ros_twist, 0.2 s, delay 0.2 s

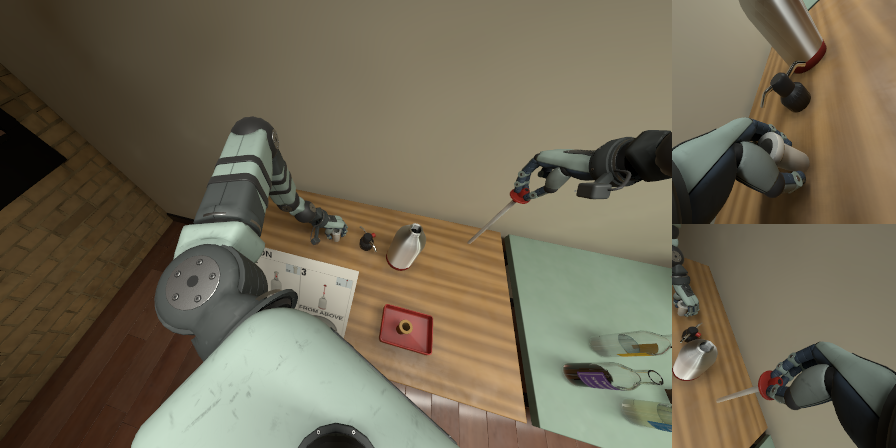R 563 -54 440, 0 0 -100, 65 76 0, 6, tips 13 29 105, 20 48 105, 5 47 105, -9 36 46. L 428 313 28, -4 -5 -100, -88 48 1, 32, tips 11 -17 104, 18 -62 105, 4 -61 105, -11 -58 102. Base. Head 40 58. Camera 108 46 773, 41 34 -85, 64 -77 0

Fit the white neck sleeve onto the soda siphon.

right_twist: {linear: {x: 0.000, y: 0.000, z: 0.000}, angular: {x: 0.00, y: 0.00, z: 0.00}}
right_gripper: {position: 0.000}
right_thumb: {thumb_x: 0.000, thumb_y: 0.000, thumb_z: 0.000}
right_index: {index_x: 0.000, index_y: 0.000, index_z: 0.000}
right_middle: {middle_x: 0.000, middle_y: 0.000, middle_z: 0.000}
right_ring: {ring_x: 0.000, ring_y: 0.000, ring_z: 0.000}
left_twist: {linear: {x: -0.006, y: -0.006, z: 0.094}, angular: {x: 0.11, y: -0.08, z: -0.04}}
left_gripper: {position: 0.064}
left_thumb: {thumb_x: 0.003, thumb_y: 0.025, thumb_z: 0.002}
left_index: {index_x: 0.003, index_y: -0.022, index_z: 0.001}
left_middle: {middle_x: 0.000, middle_y: -0.023, middle_z: 0.002}
left_ring: {ring_x: 0.000, ring_y: -0.036, ring_z: 0.000}
cmd_vel: {linear: {x: 0.000, y: 0.000}, angular: {z: 0.00}}
head: {pan: 0.00, tilt: 0.00}
